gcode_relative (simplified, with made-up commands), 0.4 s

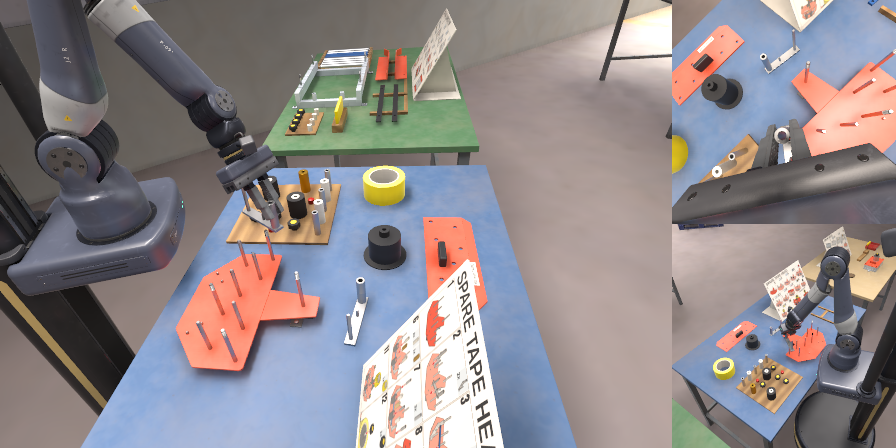R 396 -99 170, 32 -37 -87, -75 -66 1, 18. Base. Camera 433 -776 625, 10 79 -61, 98 -20 -9

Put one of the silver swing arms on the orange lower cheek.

G91 G1 X0.0 Y-0.3 Z0.0 A0.0 B0.0 C0.0 S0.0
M100 (base) -68.2 -77.3 -2.2
